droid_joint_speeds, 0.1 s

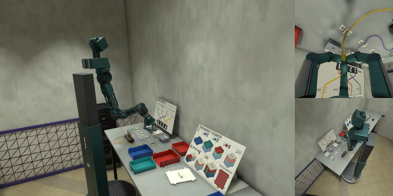R joints 66 8 107 1 -82 -138, 307 -337 141, 42 16 -89, 12 97 23, 10, tips 0 -15 137, 13 7 136, -9 5 134. Torso joints 781. Base. Camera -809 -1590 825, 64 74 -23, 75 -66 -6

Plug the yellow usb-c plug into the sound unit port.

[-0.14, 0.45, -0.82, 0.13, 0.36, -0.03, 1.00, 0.000, 0.000, 0.000, -0.010, -0.005, -0.006, 0.000, 0.000, 0.000, 0.000, 0.000, 0.000, 0.00]
